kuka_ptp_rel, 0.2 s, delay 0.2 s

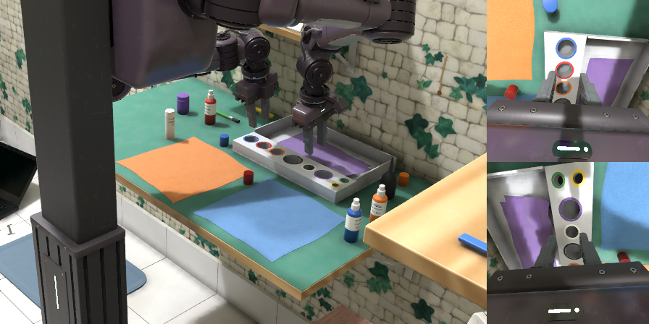R joints 80 24 -111 87 -60 -17 62, 500 -91 108, 17 1 -99, -99 1 -17, 36. L joints 6 1 -19 94 -7 -90 -64, 499 97 109, 17 0 -98, 98 0 17, 36. Torso joints 891. Base. Camera -694 -990 852, 64 61 -48, 71 -71 5

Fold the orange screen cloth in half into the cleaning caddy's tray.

R: PTP_REL {A1 -1.54, A2 -2.94, A3 0.85, A4 1.19, A5 -2.40, A6 -1.45, A7 4.73}
L: PTP_REL {A1 -4.61, A2 -0.33, A3 3.96, A4 4.08, A5 -1.65, A6 -1.30, A7 -2.75}
SET_base({forward -0.3, left -0.1, turn_left 0.00})
